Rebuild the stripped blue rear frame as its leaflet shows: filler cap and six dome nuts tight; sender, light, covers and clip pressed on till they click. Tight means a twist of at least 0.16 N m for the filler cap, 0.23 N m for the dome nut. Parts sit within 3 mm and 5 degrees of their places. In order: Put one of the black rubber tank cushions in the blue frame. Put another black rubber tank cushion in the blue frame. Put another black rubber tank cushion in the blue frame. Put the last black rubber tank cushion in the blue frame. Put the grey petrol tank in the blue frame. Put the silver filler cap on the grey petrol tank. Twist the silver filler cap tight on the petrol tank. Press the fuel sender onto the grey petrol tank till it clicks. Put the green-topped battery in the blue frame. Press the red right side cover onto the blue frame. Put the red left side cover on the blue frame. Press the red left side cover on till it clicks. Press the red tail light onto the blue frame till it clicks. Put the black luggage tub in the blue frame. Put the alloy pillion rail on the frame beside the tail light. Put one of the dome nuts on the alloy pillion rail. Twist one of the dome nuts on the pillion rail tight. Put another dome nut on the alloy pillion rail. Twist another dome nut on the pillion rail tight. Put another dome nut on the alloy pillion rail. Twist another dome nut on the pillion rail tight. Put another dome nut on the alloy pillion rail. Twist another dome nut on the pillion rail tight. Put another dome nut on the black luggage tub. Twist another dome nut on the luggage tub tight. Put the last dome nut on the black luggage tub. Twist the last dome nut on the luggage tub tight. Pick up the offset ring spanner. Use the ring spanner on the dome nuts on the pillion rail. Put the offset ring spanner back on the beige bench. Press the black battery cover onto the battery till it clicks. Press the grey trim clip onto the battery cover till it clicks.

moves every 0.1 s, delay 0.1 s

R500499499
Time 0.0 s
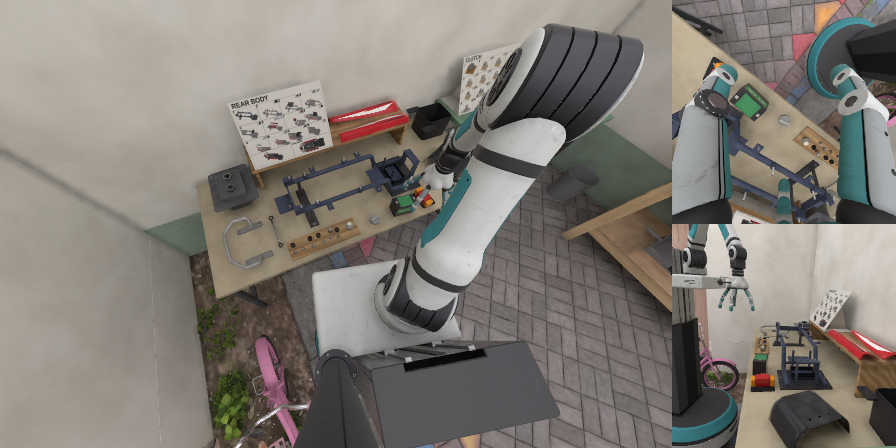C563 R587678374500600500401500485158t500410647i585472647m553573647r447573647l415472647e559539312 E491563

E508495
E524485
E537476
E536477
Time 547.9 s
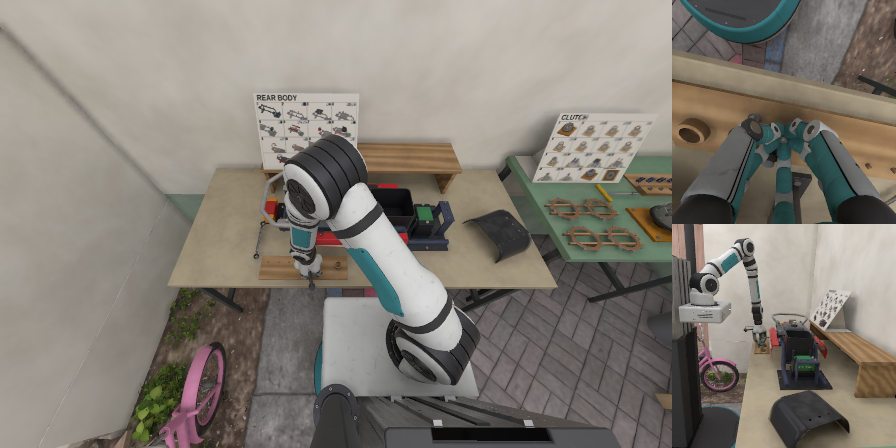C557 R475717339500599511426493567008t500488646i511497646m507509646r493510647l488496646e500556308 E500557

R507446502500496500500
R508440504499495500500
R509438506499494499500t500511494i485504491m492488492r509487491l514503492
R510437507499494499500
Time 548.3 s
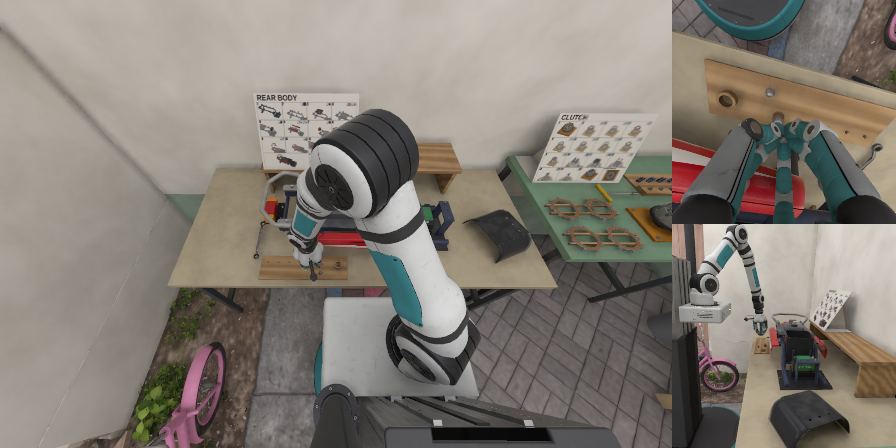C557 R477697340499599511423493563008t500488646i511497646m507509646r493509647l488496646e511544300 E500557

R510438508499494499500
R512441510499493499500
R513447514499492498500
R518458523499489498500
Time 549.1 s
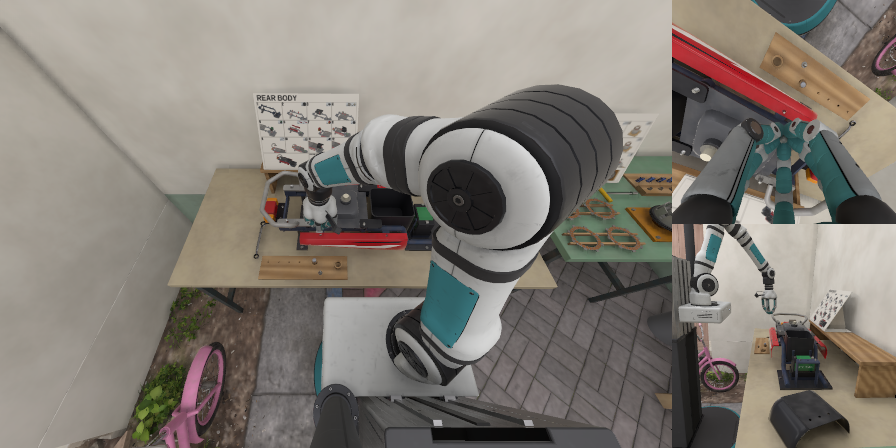C557 R490658357499600508407497537007t500488646i511496646m507509646r493509647l488496646e533532285 E500557

R534500553499477498500m493489492r508487491l514502491
R534500552499477498500
R534502553499477499500
R534504553499477499500
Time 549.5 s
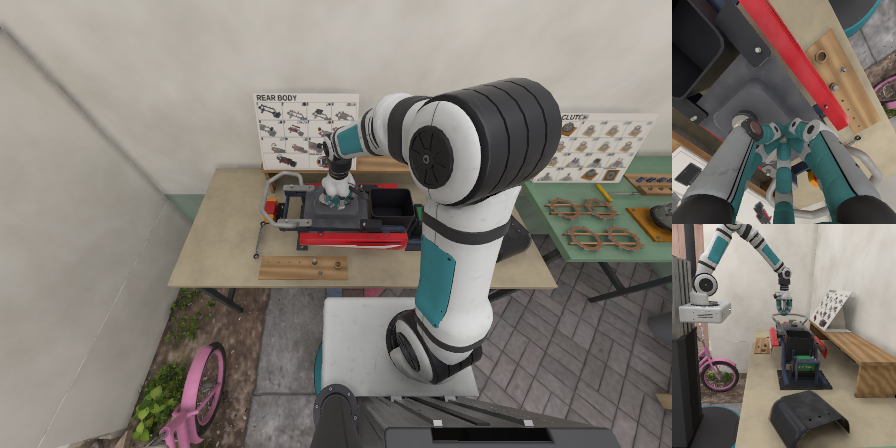C557 R504658379500600504400499504007t500488646i511496646m507509646r493509647l488496646e533536298 E500557

R534506552499477499500
R533506551500478499500
R532507549500479499500
R528508542500482499500
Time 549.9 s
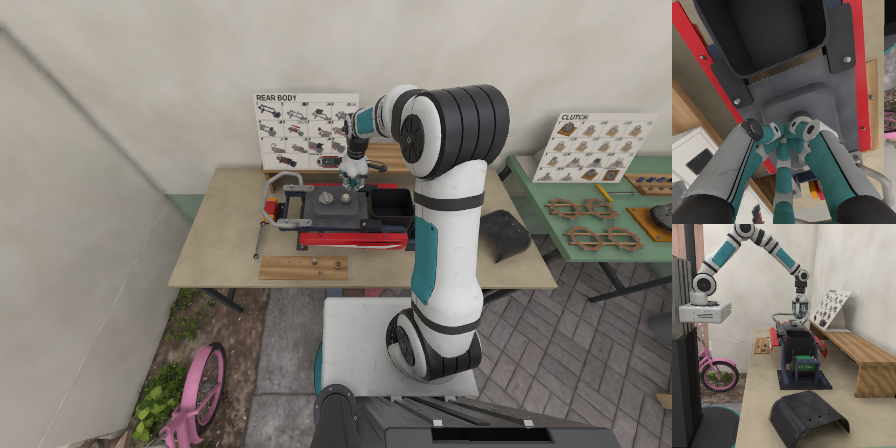C557 R520661404499600501405500468007t500488646i511496646m507509646r493509647l488496646e537548318 E500557

R522510533500485500500t500511493i485503490r508488491l514502492
R514511520500490500500
R507512510500495500500
R503511503
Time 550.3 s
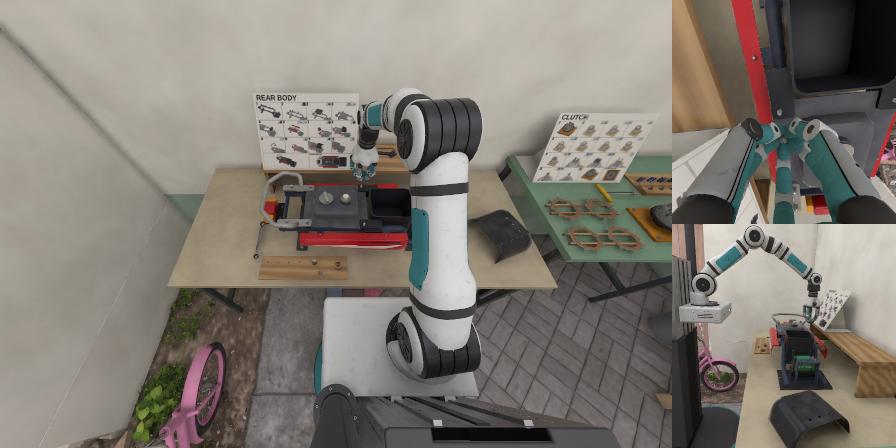C557 R528665416499600500413499451007t500487646i511496646m507509646r493509646l488496646e539555326 E500557

R501509500
hold
hold
R501499499
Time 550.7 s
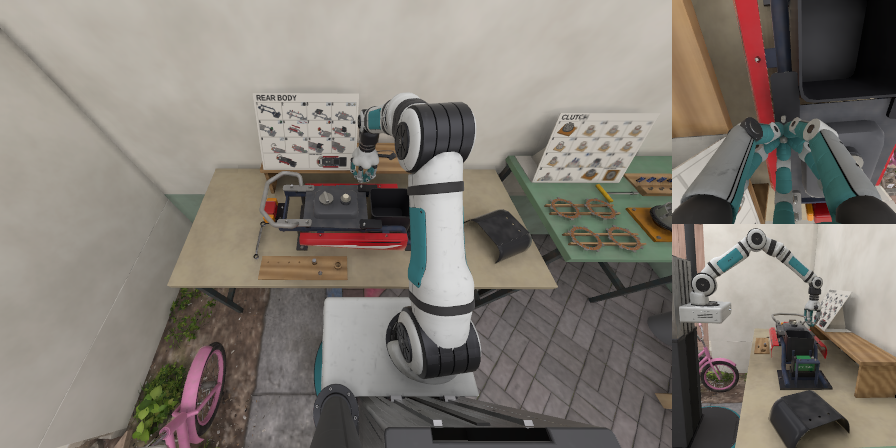C557 R528669417500600500414500450007t500487646i511495646m507509646r493509646l488496646e539557328 E500557

hold
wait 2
R501508499
R501516499t500512493i485505491m494490493r508489492l514501492
R501516498
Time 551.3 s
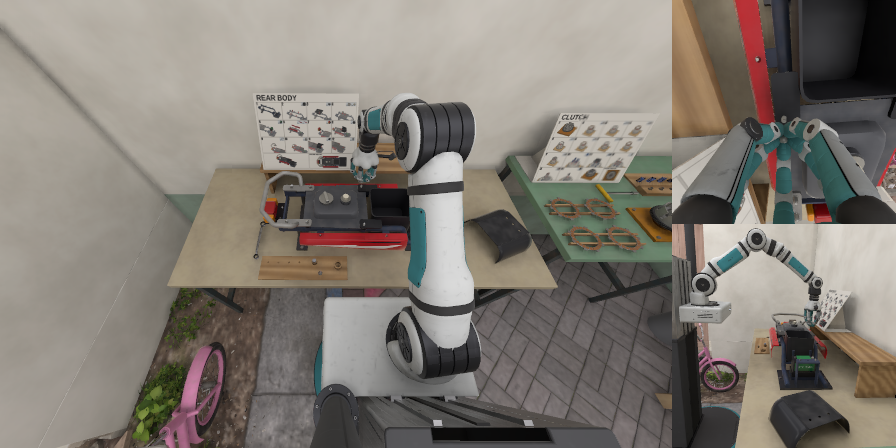C557 R528671417500600500414500450007t500487646i511496646m507509646r493509646l488496646e539559330 E500557

R501510499
R501504499
hold
hold
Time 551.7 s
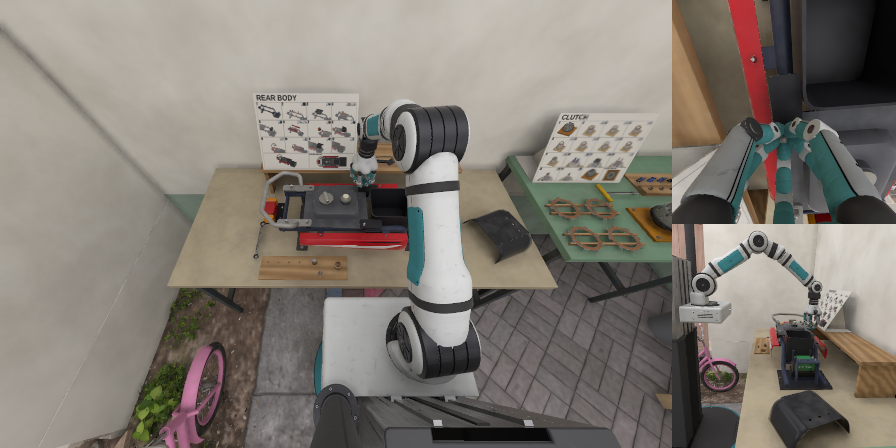C557 R528676417500600500414500450007t500488646i511496646m507509646r493509646l488495646e538560330 E500557

R501500498
R502502498
R502504499
R501504499
R501503499i484504490m494489493r507489493
